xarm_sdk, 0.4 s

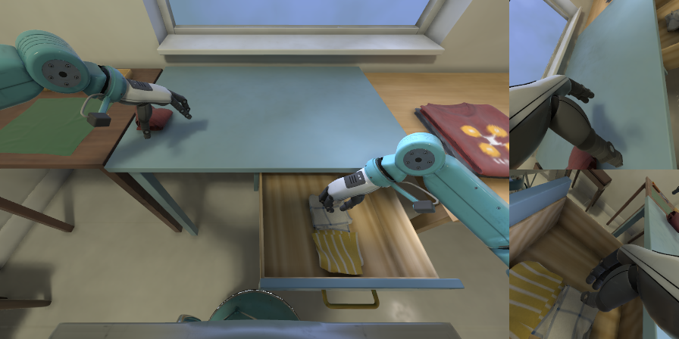R 406 -227 749, -6 -14 -99, 9 99 -14, 15, tips 15 32 124, 21 62 125, 4 62 125. L 583 231 891, 15 7 -99, -66 75 -4, 96, tips 16 12 123, 21 -105 124, 4 -107 126. Base. Head 0 54. Camera 205 0 1209, 58 0 -81, 0 -100 0
right.set_servo_cartesian([405.7, -226.5, 749.2, -171.8, -2.6, 174.3])
right.set_gripper_position(131)
right.move_thumb(15.1, 31.7, 124.0)
right.move_index(21.1, 61.6, 125.0)
right.move_middle(4.3, 61.5, 125.1)
left.set_servo_cartesian([583.2, 230.9, 890.9, -177.6, 9.2, -138.6])
left.set_gripper_position(850)
left.move_thumb(15.5, 12.1, 122.9)
left.move_index(21.1, -105.2, 124.4)
left.move_middle(3.9, -106.6, 125.6)
base.move(0.0, 0.0, 0.0)
head.move(0.0, 54.4)

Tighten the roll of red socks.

right.set_servo_cartesian([370.5, -244.3, 774.4, -180.6, -12.6, 163.7])
right.set_gripper_position(130)
right.move_thumb(14.6, 31.2, 123.8)
right.move_index(21.1, 62.2, 124.8)
right.move_middle(4.3, 61.8, 125.6)
left.set_servo_cartesian([602.0, 252.8, 888.2, -177.2, 13.0, -144.1])
left.move_thumb(15.4, 12.4, 123.5)
left.move_index(21.1, -105.4, 124.4)
left.move_middle(4.0, -106.8, 125.6)
head.move(0.1, 54.3)
